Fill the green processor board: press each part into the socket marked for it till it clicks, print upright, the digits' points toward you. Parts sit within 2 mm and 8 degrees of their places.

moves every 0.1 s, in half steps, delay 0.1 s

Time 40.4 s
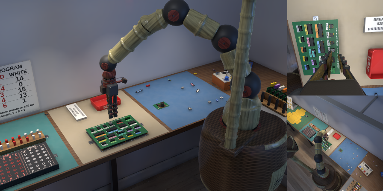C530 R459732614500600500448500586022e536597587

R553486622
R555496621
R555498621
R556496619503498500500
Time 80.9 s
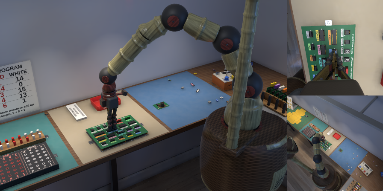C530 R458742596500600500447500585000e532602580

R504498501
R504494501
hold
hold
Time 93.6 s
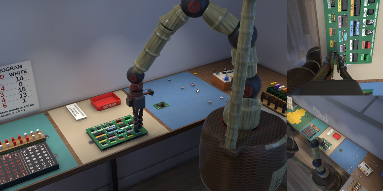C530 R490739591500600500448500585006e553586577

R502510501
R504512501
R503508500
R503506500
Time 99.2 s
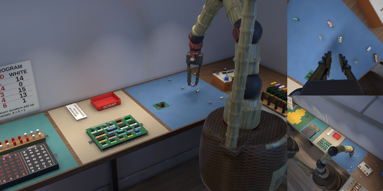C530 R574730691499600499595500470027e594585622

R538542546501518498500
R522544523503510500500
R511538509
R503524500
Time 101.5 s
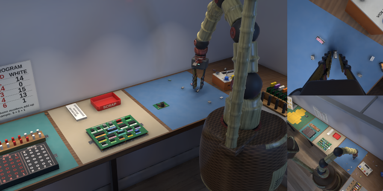C530 R582743702500600500589500455027e596594633

R500518497
R500512497
R500506497
hold
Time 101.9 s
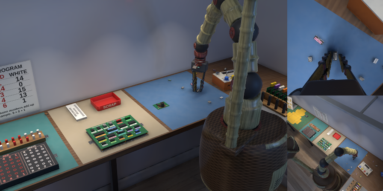C530 R582747702500600500590500456027e595597636

hold
R500496497500500500473
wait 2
R501496498
hold
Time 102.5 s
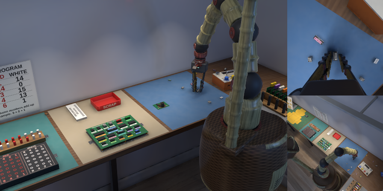C530 R582748702500600500590500455027e595597636

hold
hold
hold
R500496497
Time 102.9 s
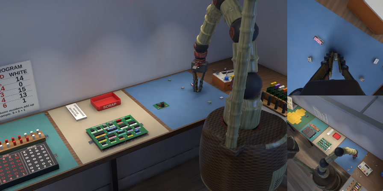C530 R582748702500600500590500456015e595597636

hold
hold
hold
R498466496500496500500
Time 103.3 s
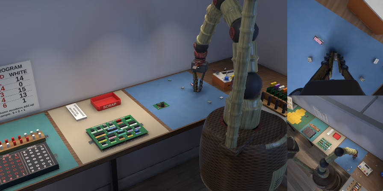C530 R582748702500600500590500455014e595597636

R492438491500490500500
R471416472500476500500
R448422443500460500500
R425438427500446500500
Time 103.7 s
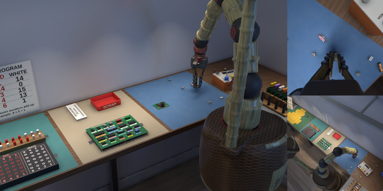C530 R580738700500600500593500462014e595591630

R414460419500440500500
R409482415498436499500
R411492416497434500500
R414496416499430502500
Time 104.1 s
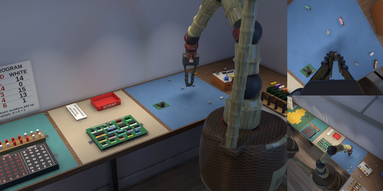C530 R564729685501600501600499501014e589584617

R415498417499428502500
R415498417499428502500
R415498417499426502500
R414498419499424502500
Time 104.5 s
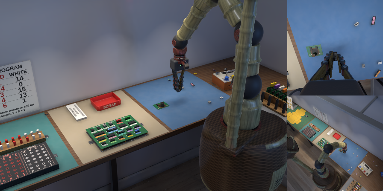C530 R547729669501600501588499548014e582581609

R416498420499424502500
R416500420497424500500
R416498420498426503500
R416498420498426503500
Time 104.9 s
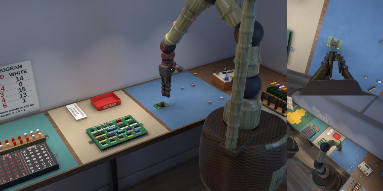C530 R530729653501600501553499585014e575581602

R417498418499428502500
R415500417499430502500
R414500416499432502500
R413498417499434502500
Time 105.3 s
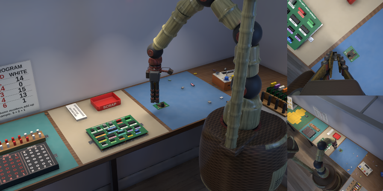C530 R512729637501600501506499600014e568581595

R413498417497438500500
R416502420497444500500
R422510425498452503500
R435522438498464503500
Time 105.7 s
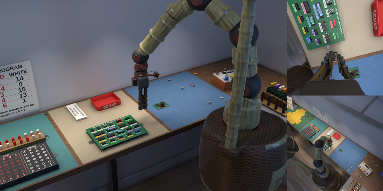C530 R494729621501600501464500593014e559584589

R450530450499478502500
R471536469499490502500
R486534486
R498526496
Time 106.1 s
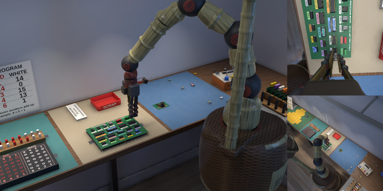C530 R483735611501600501448500585014e550588586

R503514500
R503504500
hold
hold
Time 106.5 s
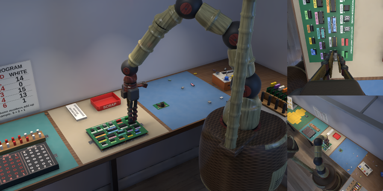C530 R483739610500600500448500585014e548591587

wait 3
R503496502
R505496504
hold
R504496501
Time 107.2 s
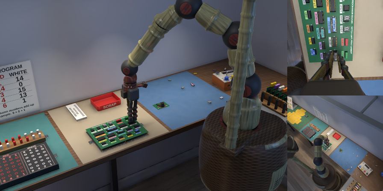C530 R483739611500600500448500585014e548591587

hold
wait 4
R503504500
R503510500
R503512500
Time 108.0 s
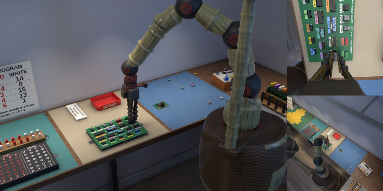C530 R483740611500600500448500585014e548591587

R503508500500500500500
R503506500
R503506500
R503506500
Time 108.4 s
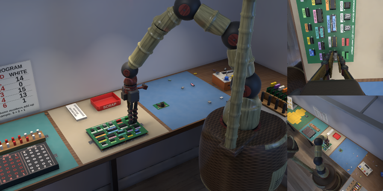C530 R483742611500600500448500585014e547592587

R503512500
R503518500
R503524500
R503530500
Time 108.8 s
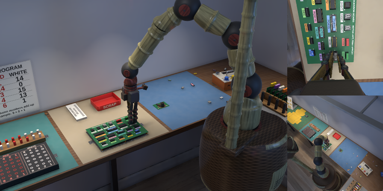C530 R483743610500600500448500585014e546593587

R503530500
R503522500
R503512500
R503504500
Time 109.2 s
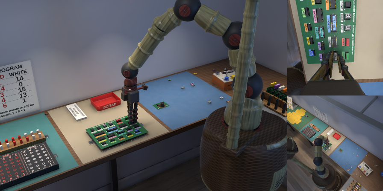C530 R483743610500600500448500585014e545594588

R503498500500500500500
R503496500
R503494500
hold
